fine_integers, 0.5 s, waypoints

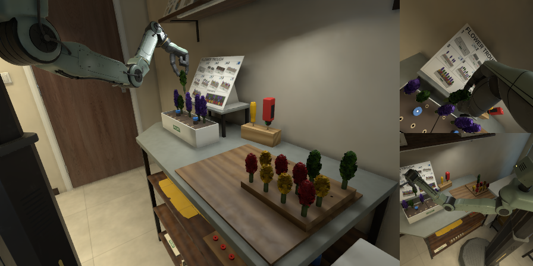R 825 -133 348, -10 -16 -98, 73 -68 4, 20, tips 20 28 149, 20 81 150, 8 54 76, -13 52 67. Base. Camera -368 -574 446, 89 27 -35, 26 -96 -8
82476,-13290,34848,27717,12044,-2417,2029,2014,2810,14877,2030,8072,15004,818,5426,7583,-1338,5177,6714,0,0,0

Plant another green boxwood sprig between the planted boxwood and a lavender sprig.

83088,-12499,23848,27928,12246,-2858,438,2037,4139,14556,2216,6764,14699,820,5343,7638,-1336,5181,6707,-1,2,5
